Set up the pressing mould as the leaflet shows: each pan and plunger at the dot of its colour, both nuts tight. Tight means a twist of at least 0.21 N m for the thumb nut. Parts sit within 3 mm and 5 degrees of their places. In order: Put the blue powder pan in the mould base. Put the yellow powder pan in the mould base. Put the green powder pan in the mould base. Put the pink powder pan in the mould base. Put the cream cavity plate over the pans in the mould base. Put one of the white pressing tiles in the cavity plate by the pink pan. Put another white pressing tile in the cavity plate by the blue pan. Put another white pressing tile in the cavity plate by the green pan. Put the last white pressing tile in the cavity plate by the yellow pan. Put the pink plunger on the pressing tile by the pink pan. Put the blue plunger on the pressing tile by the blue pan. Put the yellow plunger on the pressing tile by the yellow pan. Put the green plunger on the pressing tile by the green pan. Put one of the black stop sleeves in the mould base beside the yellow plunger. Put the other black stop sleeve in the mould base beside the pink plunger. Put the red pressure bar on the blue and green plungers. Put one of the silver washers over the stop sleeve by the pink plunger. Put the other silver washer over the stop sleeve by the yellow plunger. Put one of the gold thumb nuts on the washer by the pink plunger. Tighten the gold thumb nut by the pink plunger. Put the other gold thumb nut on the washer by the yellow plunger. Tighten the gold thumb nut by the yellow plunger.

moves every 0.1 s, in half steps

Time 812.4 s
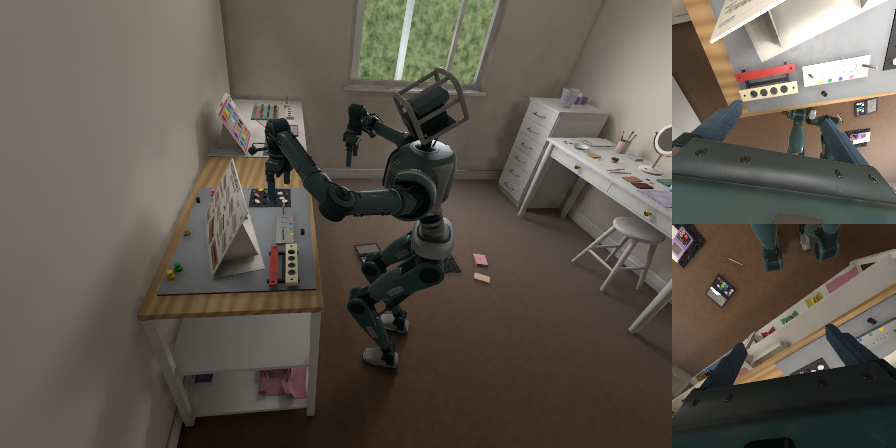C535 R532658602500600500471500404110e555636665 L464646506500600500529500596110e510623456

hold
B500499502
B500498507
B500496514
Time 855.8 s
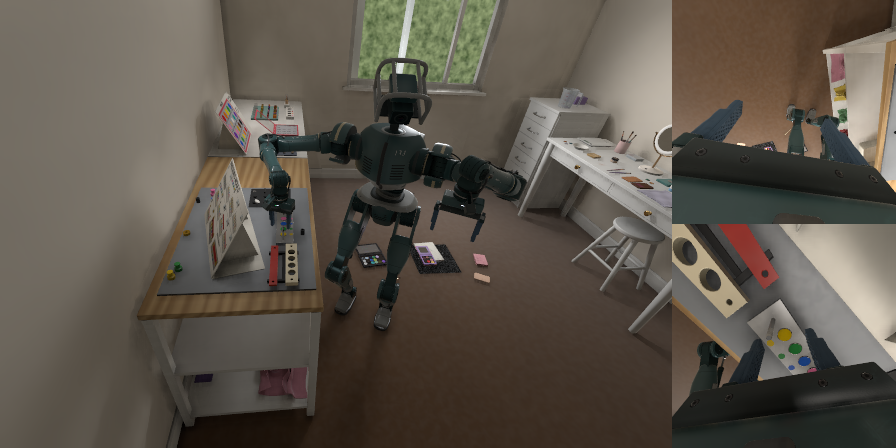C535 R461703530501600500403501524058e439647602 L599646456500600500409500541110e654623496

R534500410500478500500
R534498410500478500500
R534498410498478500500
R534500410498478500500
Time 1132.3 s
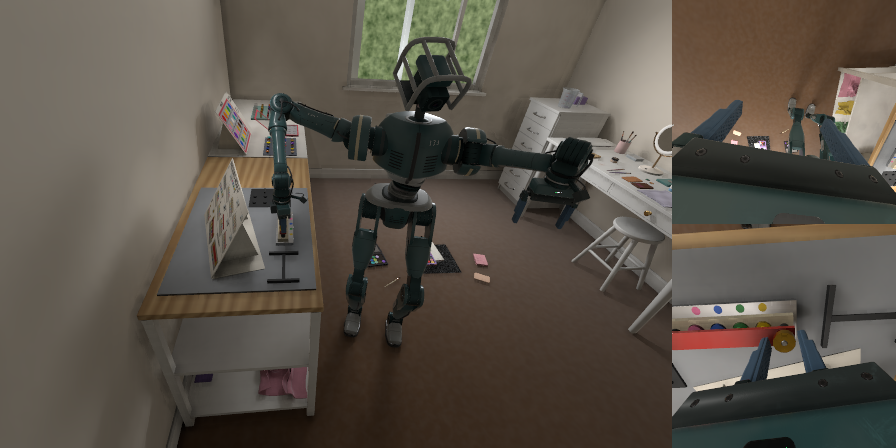C535 R463703528501600500536500407038e456599585 L651626445500600500401500515110e694603498

R500500500500394500500
R500500500500394500500
R500500500502394500500
R500500500502408500462
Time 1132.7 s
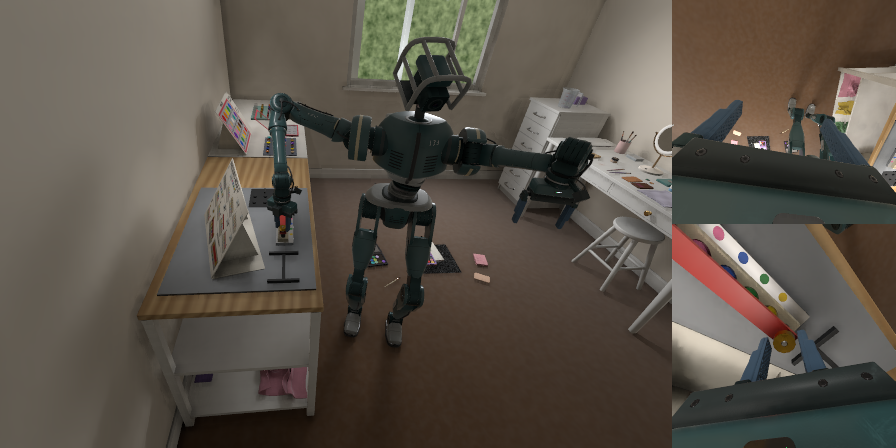C535 R463703528500600500593500463038e456599584 L651626445500600500401500515110e694603498

R500500500500480500500
R500500500500556500500
R498500500500590500500
R498500500500598500500
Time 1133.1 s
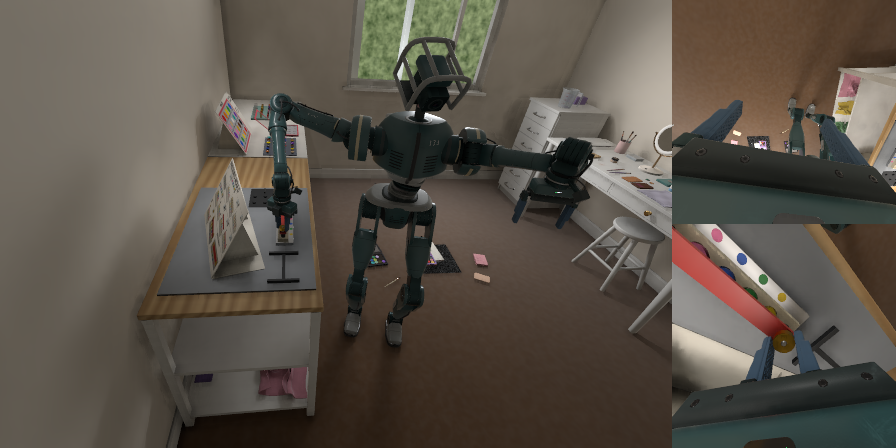C535 R463703528501600500583499444029e456599584 L651626445500600500401500515110e694603498

R498500500500598500500
R500500500500596502500
R500500500500596502500
R498500500500596502500
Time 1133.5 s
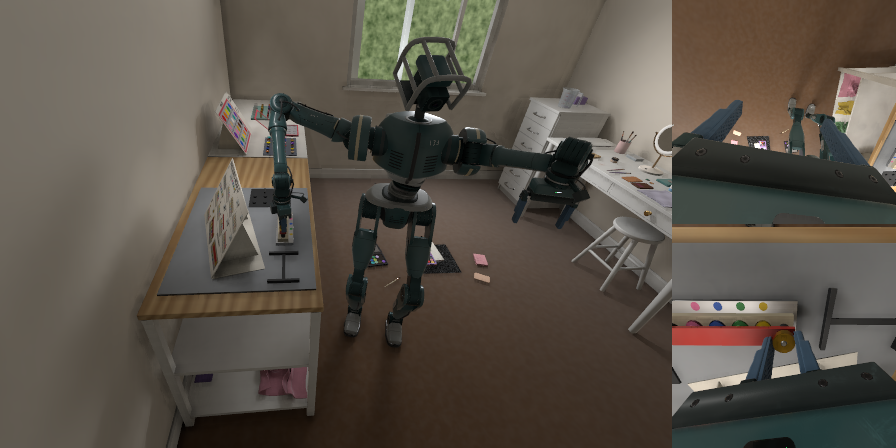C535 R463703528501600500523500403029e456599584 L651626445500600500401500515110e694603498

R498500500500596500500
R498500500500596500500
R498500500500596502500
R498500500500596502500
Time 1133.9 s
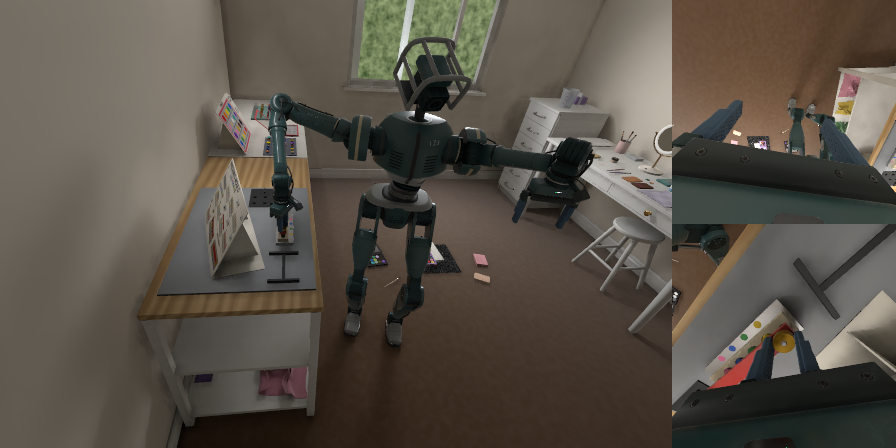C535 R463703528501600500452501412029e456599584 L651626445500600500401500515110e694603498

R498500500500594502500
R498500500500590502500
R498500500500556500500
hold
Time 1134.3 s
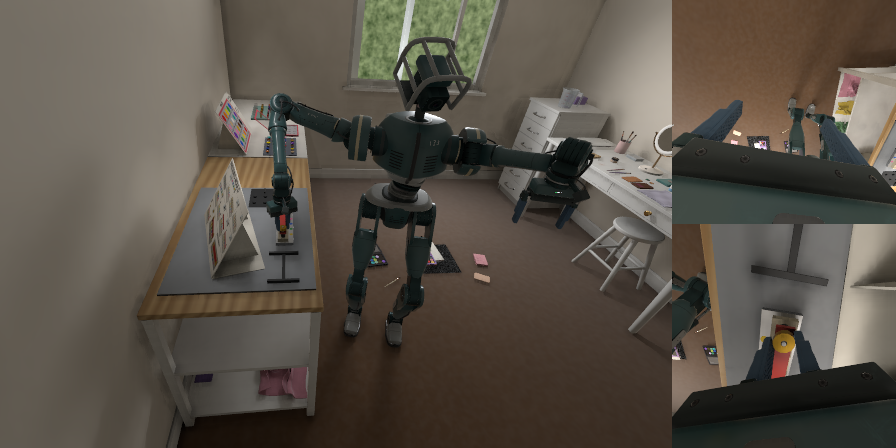C535 R463703528501600500411501455029e456599584 L651626445500600500401500515110e694603498

hold
R500500500500524502500
R500500500500548502500
R498500500500556500500
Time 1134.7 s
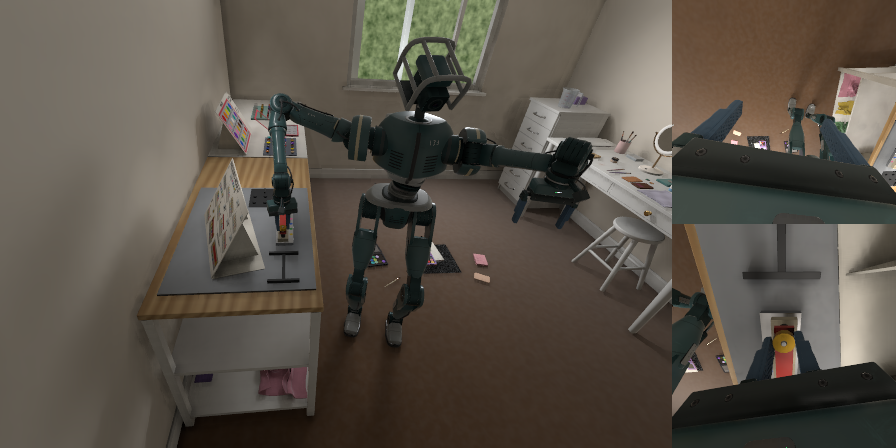C535 R463703528501600500405501468029e456599584 L651626445500600500401500515110e694603498

R498500500500558500500
R498500500500558502500e499504508
R500500500500558502500
R500500500500556502500
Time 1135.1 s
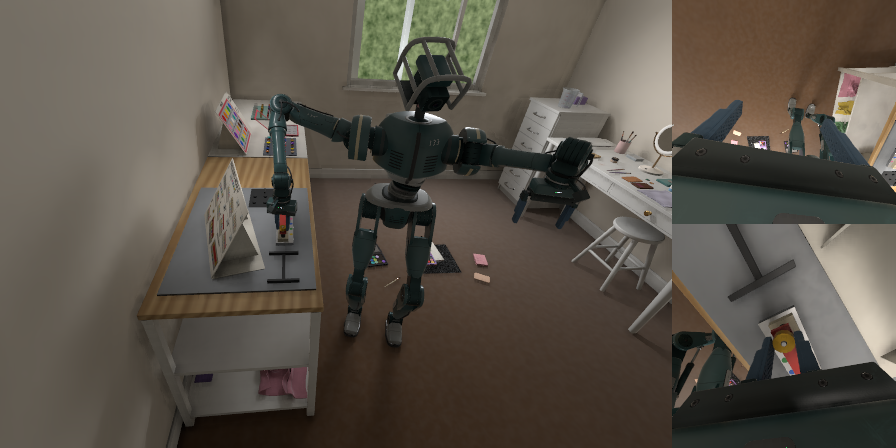C535 R463703528501600500402501517029e456599585 L651626445500600500401500515110e694603498

R498500500500558502500
R498500502500558502500
R498500502500556502500
R500500500500558502500
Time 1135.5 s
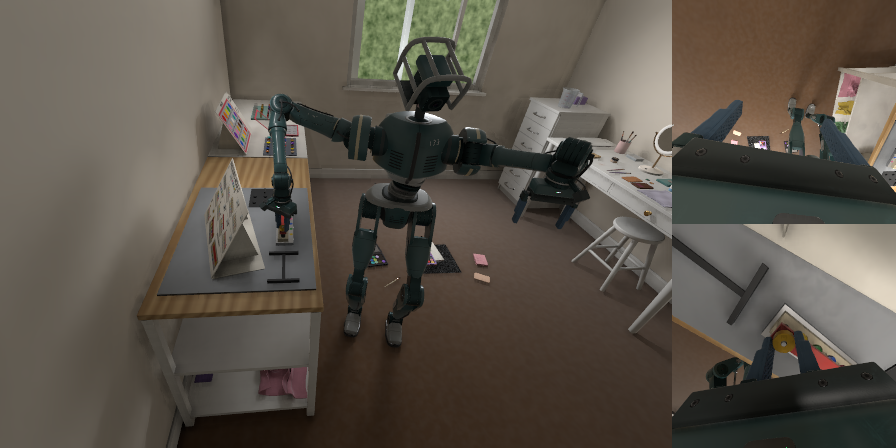C535 R463703528501600500418501558029e456599585 L651626445500600500401500515110e694603498

R500500500500558502500
R500500500500558502500
R498500500502558500500
R498500502502556500500
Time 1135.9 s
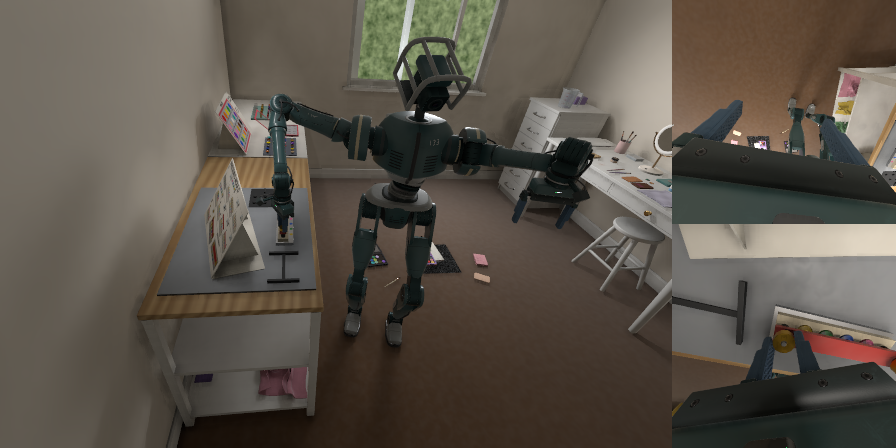C535 R463703528501600500452501588029e456599585 L651626445500600500401500515110e694603498

R498500502500558502500
R500500500500558502500
R500500500502556502500
R500500500502542500500
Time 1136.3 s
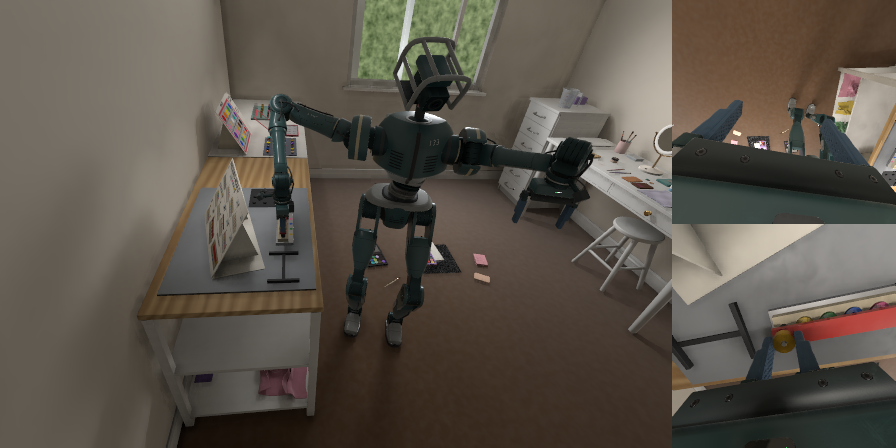C535 R463703528500600500492500600029e456599585 L651626445500600500401500515110e694603498

R500500500500490500500
hold
hold
hold
hold
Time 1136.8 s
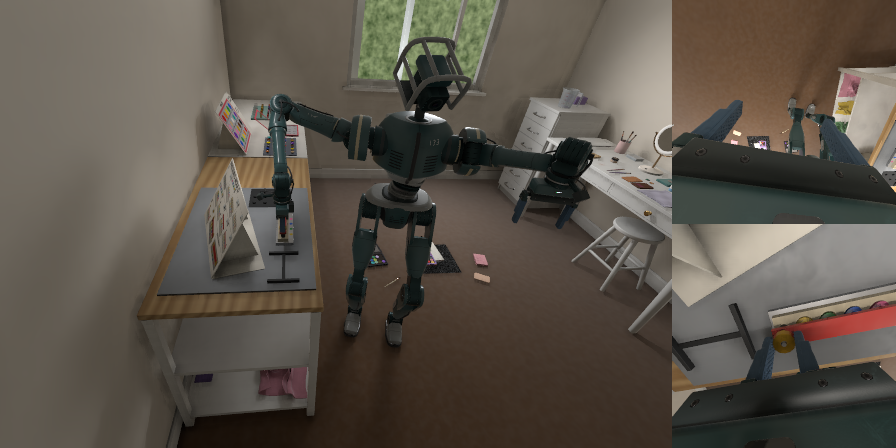C535 R463703528500600500489500599029e456599585 L651626445500600500401500515110e694603498

R500500500500520500500
R500500500500538500500
R500500500500530500500
hold
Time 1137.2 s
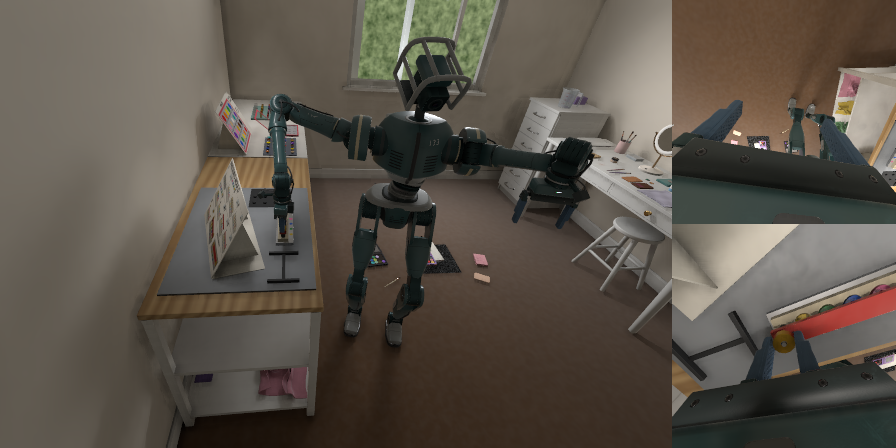C535 R463703528500600500504500600029e456599585 L651626445500600500401500515110e694603498

R500500500500506500500
hold
hold
R500500500500502500514
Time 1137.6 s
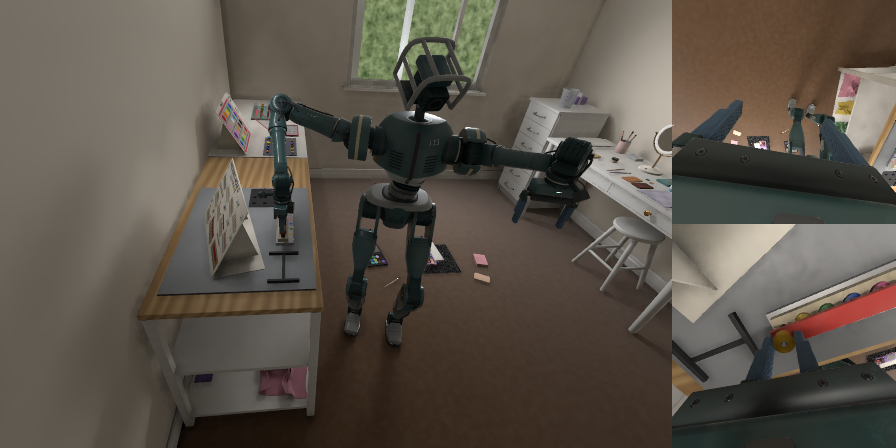C535 R463703528500600500507500600029e456599585 L651626445500600500401500515110e694603498

R500500500500502500509
hold
hold
R500498500
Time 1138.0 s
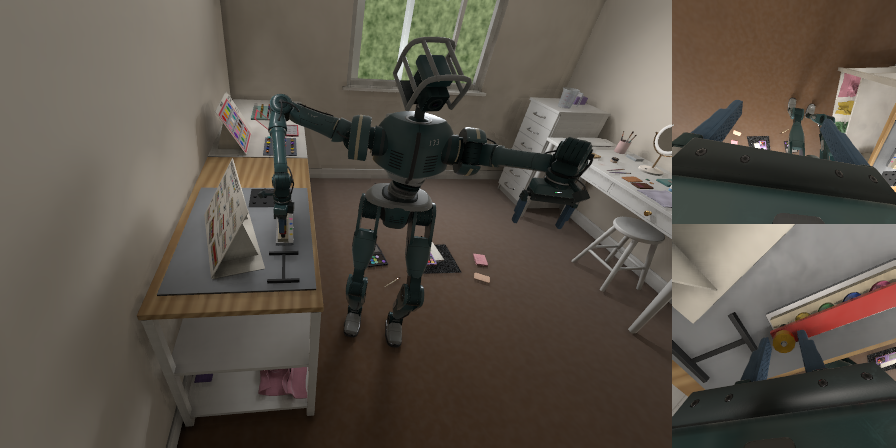C535 R463703528500600500507500600038e456599585 L651626445500600500401500515110e694603498

R500488500
R500472500
R500452500
R500436500
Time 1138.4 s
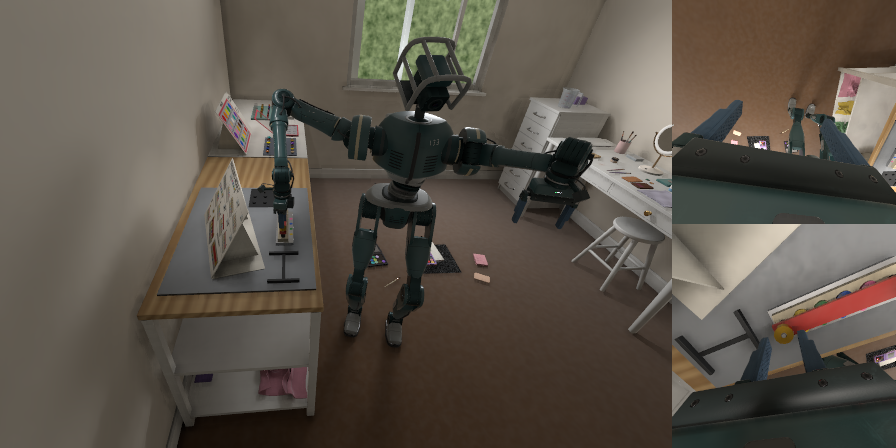C535 R463695528500600500507500600038e458595587 L651626445500600500401500515110e694603498

R500428500
R500432500
R500448500
R500466500
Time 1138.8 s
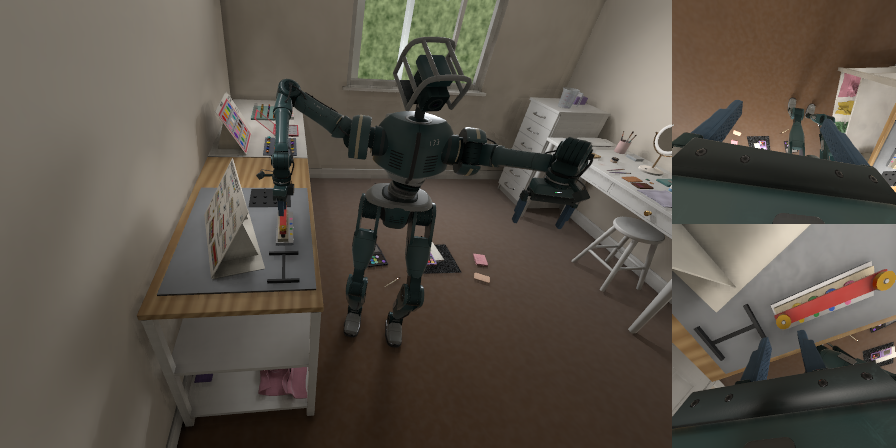C535 R463682528500600500507500600038e463587591 L651626445500600500401500515110e694603498

R500484498
hold
hold
hold
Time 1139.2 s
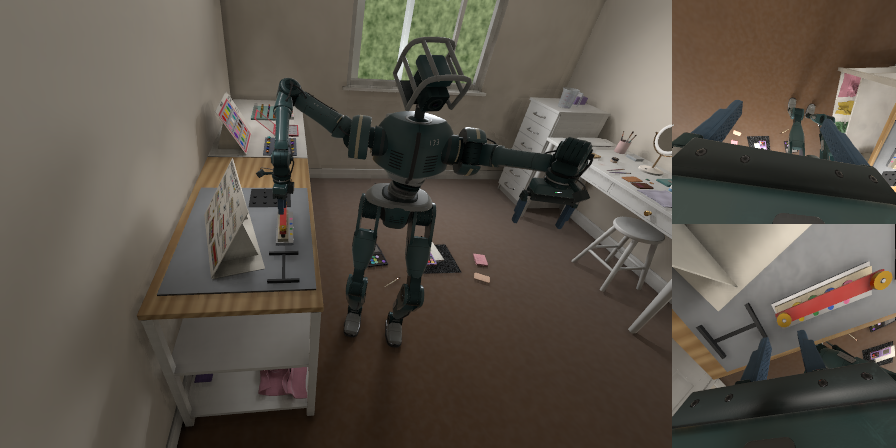C535 R463681528500600500507500600038e463586592 L651626445500600500401500515110e694603498

hold
hold
hold
hold
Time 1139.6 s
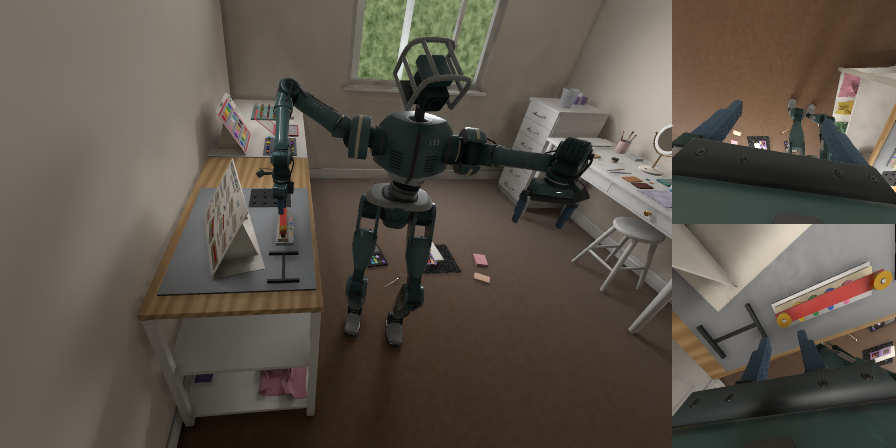C535 R463681528500600500507500600038e463586592 L651626445500600500401500515110e694603498

done
